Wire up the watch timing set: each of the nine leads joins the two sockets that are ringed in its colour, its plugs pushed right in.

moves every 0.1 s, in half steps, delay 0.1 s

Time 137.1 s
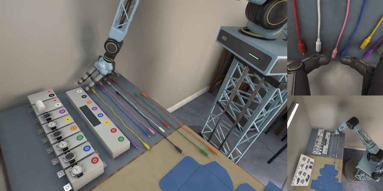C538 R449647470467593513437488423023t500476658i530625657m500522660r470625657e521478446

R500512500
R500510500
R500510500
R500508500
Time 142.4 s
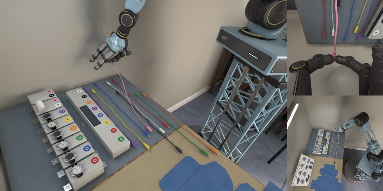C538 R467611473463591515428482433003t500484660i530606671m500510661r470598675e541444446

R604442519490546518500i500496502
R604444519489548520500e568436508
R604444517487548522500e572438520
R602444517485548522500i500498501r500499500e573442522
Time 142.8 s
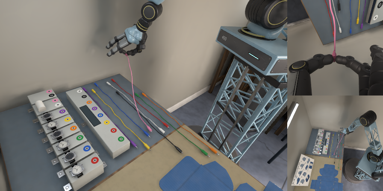C538 R488598477456587521414466461003t500484660i530602674m500510661r470595676e555429447

R598444513485548522500e574446516
R558456492485548524500i500497501
R505474464483546526500
R451498449483544526500
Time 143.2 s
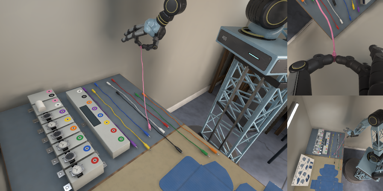C538 R507587479450582529414449497003t500484660i530600675m500510661r470594676e570418450

R419518446483544528500i500497501
R409528448481544530500
R407530450479542529500
R407528450479540531500
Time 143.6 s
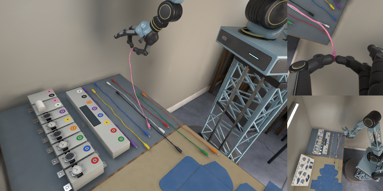C538 R493589469445575536430435530003t500484660i530596676m500510661r470594676e561425443

R409528450479538533500
R409528450477538533500
R407528452477538535500e440564488
R407528452477536535500
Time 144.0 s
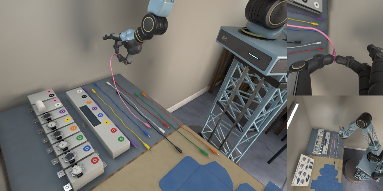C538 R474595459440568542459429557003t500484660i530596676m500510661r470594676e548437438

R407530450475534537500
R407528450475532537500
R407528450475532537500
R403528449475530539500
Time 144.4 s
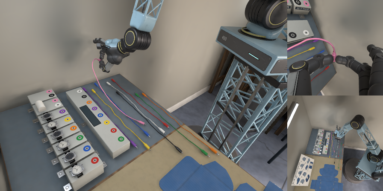C538 R455601449435560547495435576003t500484660i530596676m500510661r470594676e537451434

R401530447473530539500
R399530447473528539500
R397528447473526541500
R397530445473524541500
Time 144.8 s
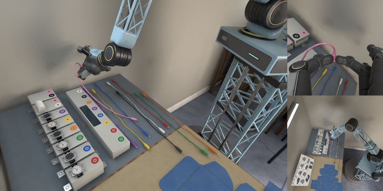C538 R434607438432551552529453584003t500484660i530596676m500510661r470594676e527469429

R397532445473522539500t500523483i500499500m500467474
R397536449475518537500
R399540457477516535500
R407548472479514533500
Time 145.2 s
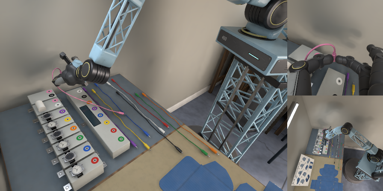C538 R413613427429542556553481582003t500484660i530594676m500510661r470594676e520491424

R418556488481512530500
R440552500487508520500
R464540509494502510500
R482522510
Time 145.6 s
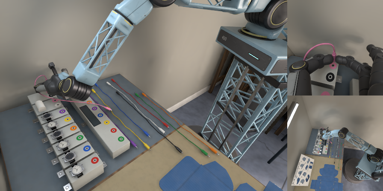C538 R396624424428536559564503577003t500484660i530594676m500510661r470594676e516516421

R494508506500496502500
R498500502t500521486i500498501m500471479r500498501
Rt500517488i500493503m500475483r500494503
Rt500514491m500480488
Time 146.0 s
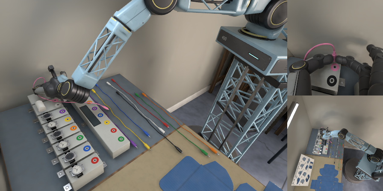C538 R394627425426535558563505577003t500484660i530594676m500510661r470594676e516520421

Rt500513492i500497501m500482490r500498501
R502502500i500502499m500482489r500502499
R510508494506500502500
R514514490510500502500i500504499r500504498
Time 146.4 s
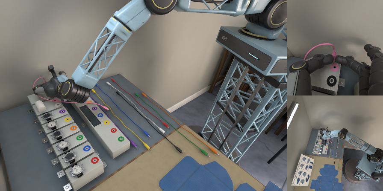C538 R394627425426535558563505577003t500484660i530589678m500510661r470590678e516520421

R510516490508500500500t500514491i500504499m500480488
R504512498504500500500t500513492m500482489
R500508502
R500506500r500501500
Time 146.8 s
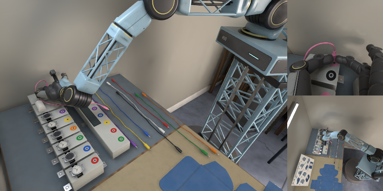C538 R396630423426531560563501578003t500484660i530594677m500510661r470593677e516523418

R500506498
R502506500
hold
R500504500
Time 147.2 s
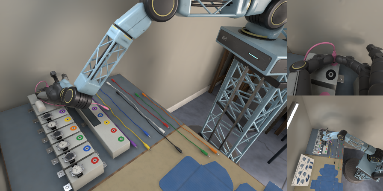C538 R396631423426531560563501578003t500484660i530594676m500511661r470595676e516525418

Rt500515490m500478486
Rt500517488m500475483
Rt500520486m500471479
R500506500t500522484m500468476
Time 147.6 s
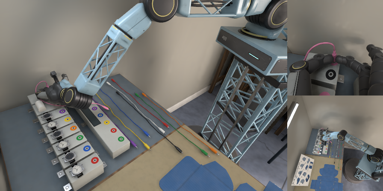C538 R396632423426531560563501578003t500484660i530594676m500511661r470595676e516525418

R500510500t500524483m500466473
R500512500
R502512500t500524482
hold
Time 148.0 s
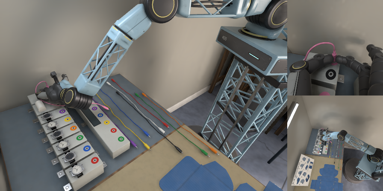C538 R396632423426531560563501578003t500484660i530594676m500511661r470595676e517526418

hold
R500512500
R500514500
hold
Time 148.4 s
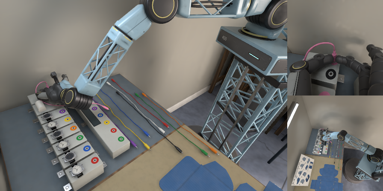C538 R396632423426530560563501578003t500484660i530594676m500511661r470595676e517526418

R502514500
hold
hold
R500512500t500522484i500503498m500469476r500503498
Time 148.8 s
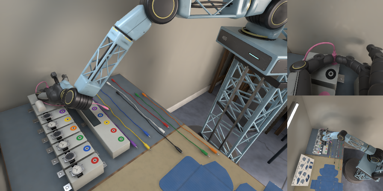C538 R396632423426530560563502578003t500484660i530594676m500511661r470595676e517526418

R500508500500500500500t500512490i500514492m500482487r500514492
R500504502t500501496i500517490m500499496r500522487
R500498502t500497498i500523486m500506499r500523486
R500492500t500497498i500519487m500507499r500518487
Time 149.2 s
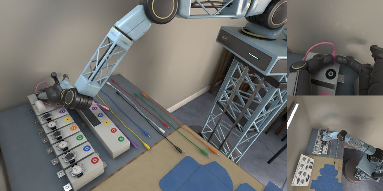C538 R396632424426530560563502578004t500484660i530605671m500511660r470606670e517526418

R500484500t500497499i500513490m500507501r500510492
R498476502m500503501r500504496
R496474504i500503497r500504496
R492482506t500500501i500504496m500499500
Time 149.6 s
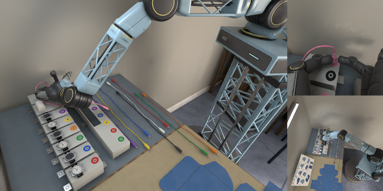C538 R396630424426530560563501578013t500481657i530622660m500517660r470621660e516523418

R488492508r500505496
hold
R496500504
Rr500501499
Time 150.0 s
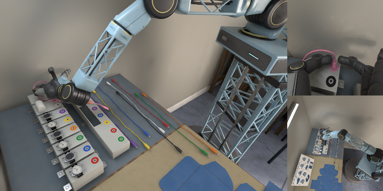C538 R394628425426530560563501578013t500481658i530622660m500517660r470624658e516522419

hold
R500500500t500502500i500503497m500498500
Rt500505500m500495500
Rm500495500
Rt500505500m500495500
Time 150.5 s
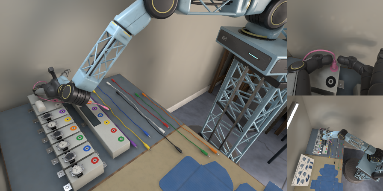C538 R394628425426530560563502578010t500482658i530621660m500515660r470625657e516522419

Rt500504500m500495500
R500502500t500500499m500499499
R500508500t500508495i500501499m500486492r500496503
R500514500t500516489i500498502m500475482r500493506
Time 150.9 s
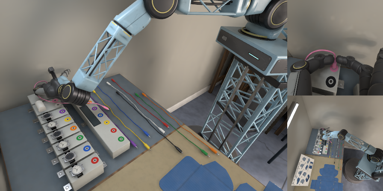C538 R394628425426530560563502578003t500486659i530621660m500512661r470625657e516523419

R500518500t500521486i500494504m500468476r500493506
R500522500i500493506r500492506
R502528500t500519488i500493506m500470478r500492506
R502532502500500500500i500492505r500492506
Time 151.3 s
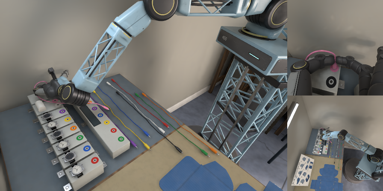C538 R393628425426530560563502578000t500488656i530615665m500510658r470618663e516524419

R502530502r500492505
R504534500i500497502r500492505
R504540500r500492505
R504542500i500505497r500492505
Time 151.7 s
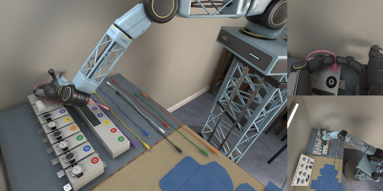C538 R393630425425530560563503578000t500488656i530603673m500510658r470607670e516526419

R506546500r500492504
R506546500
R506548500
Rt500518489m500470479r500496501
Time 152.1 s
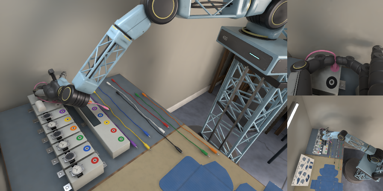C538 R393630425425530560563503578000t500488656i530608670m500510658r470598675e516527419

hold
hold
R502534500500500500500t500515491i500501499m500473482r500503499
R500524502t500505496i500505496m500487492r500515493
R498516502t500492501i500510493m500505500r500519490
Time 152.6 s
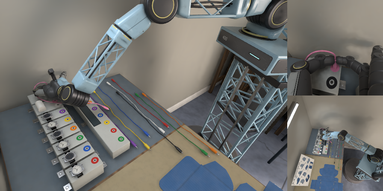C538 R392630425426530559563503577000t500488656i530608671m500510658r470596675e516527420

R500506500t500487503i500512491m500512502r500521487
R508484494t500486504m500514503r500516489
R518452486t500489503m500513503r500512490
R535422475500498496500t500496501i500505496m500505501e499408522
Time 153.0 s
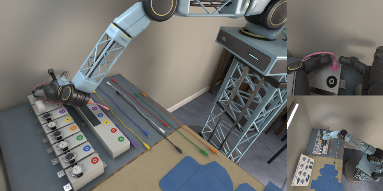C538 R393628425425530559563503578022t500476658i530615665m500521660r470620661e516524420

R549412467498494488500i500505496m500499500r500504496e501382538
R561414470495488478500t500500499i500505496e504366568
R575420468493482468500i500505496m500498500e510364586
R591444474493476460500t500501499i500505495e520368589
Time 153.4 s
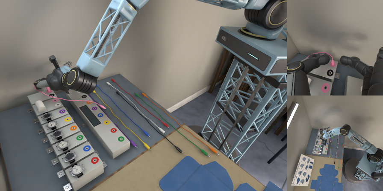C538 R404612419426540554558497581025t500474658i530620661m500523660r470620661e516502427

R598468483493472456500
R602492489491470454500t500501500i500504496
R604504495491468454500i500503497
R600516501493466454500i500503497
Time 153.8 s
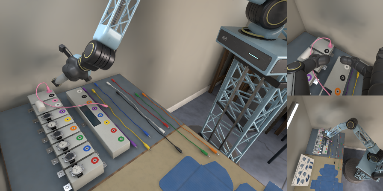C538 R425606414432563537538487592025t500475658i530620661m500523660r470621661e522477443

R598522501493464454500
R598526501493464456500i500503497e524458567
R598530501491464456500i500503497e520470567
R594544502491462458500i500503497e510488560
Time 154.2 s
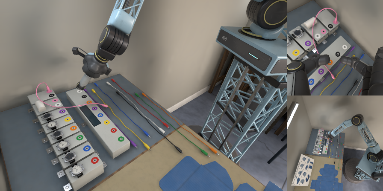C538 R446611414448583519509484598025t500475658i530618663m500523660r470621661e527465456

R588560500491462460500i500503497e498512558
R572584500493462462500r500505496e482546558
R550600501493464466500i500505496e470578557
R528606501493474474500i500506495e467590541
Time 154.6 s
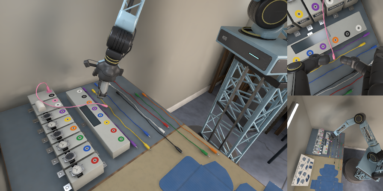C538 R463625414469595503479490597025t500475658i530615665m500523660r470623659e527466467

R514598500494486486500r500501499e469584519
R506576498i500505496
R504550500i500505496
R502526500500500500500i500505496
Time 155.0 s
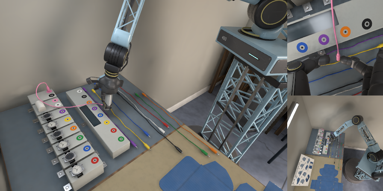C538 R465644414478598498469495595025t500475658i530620661m500523660r470625657e521483472

Ri500503497
hold
Ri500502498
R500498500
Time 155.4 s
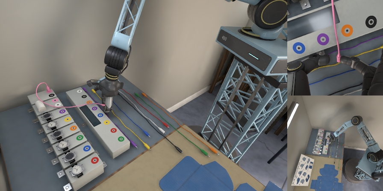C538 R466646414478598498469495595025t500475658i530624658m500523660r470625657e520485471

R498486500
R496470502504498498500
R494452508512490492500e508488518
R492442512520482483500e506494518
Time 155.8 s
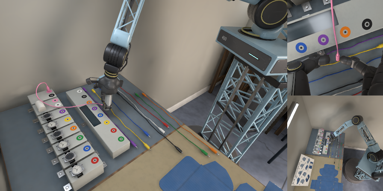C538 R465642414479598500468493594025t500475658i530625657m500523660r470625657e521483471

R492474516521476477500e496520514
R494526512513476476500e482562512
R498556508506482482500e480570507
R498546504e488544500
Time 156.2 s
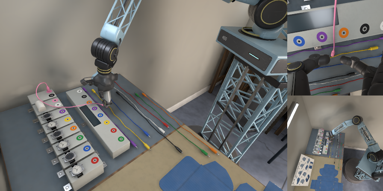C538 R464640417493599509452489587024t500475658i530625657m500523660r470625657e520487475

R500522500500498498500e494518494
Re498506498
hold
R500500502
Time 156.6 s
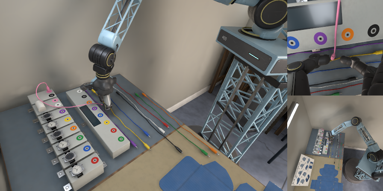C538 R464645417495599509450490586024t500475658i530625657m500523660r470625657e518494474

R502500500
R504502500500498500500
R508502500500494500500
R512502502500492500500
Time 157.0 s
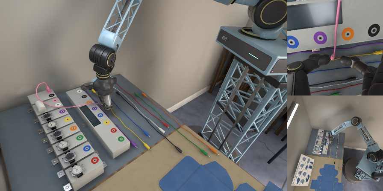C538 R464645417495599509449490585024t500475658i530625657m500523660r470625657e518494475

R512502502500490502500
R512502502500490502500
R508504502
R504508500500498500500
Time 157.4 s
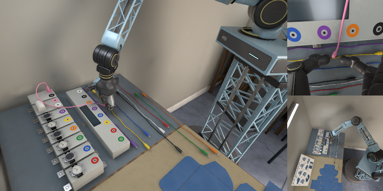C538 R467646418494599508443489582024t500475658i530625657m500523660r470625657e519493475

R500512500
R500512500
R500510500
R500510500
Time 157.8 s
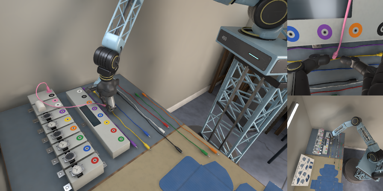C538 R467648418494599508443489581024t500475658i530625657m500523660r470625657e518494475

R500512500
R500512500
R502508500
hold
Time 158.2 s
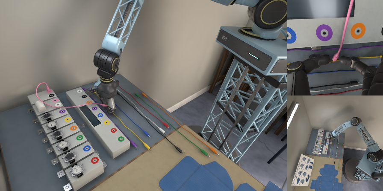C538 R467650418494599508443489581024t500475658i530625657m500523660r470625657e518496475

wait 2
Rt500503500m500497500
Rt500505500m500495500
Rm500495500
Rt500504500m500495500
